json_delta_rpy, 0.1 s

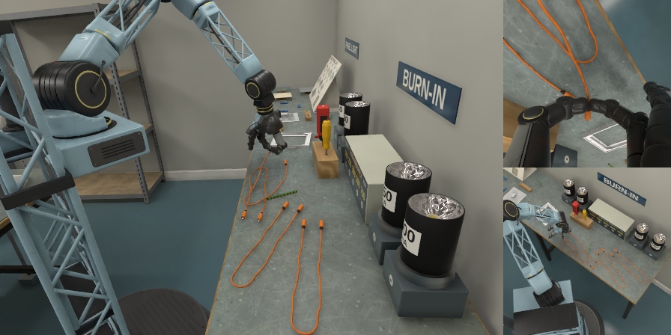R 670 -90 58, 21 7 -98, 4 100 8, 0, tips 0 -10 158, 30 102 172, 0 12 161, -30 102 172. Base. Camera -148 -926 547, 58 69 -43, 74 -67 -8

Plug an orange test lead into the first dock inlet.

{"arm": {"position": {"x": 11.7, "y": 0.1, "z": 11.8}, "rotation": {"roll": 0.9, "pitch": 0.4, "yaw": -1.8}}}
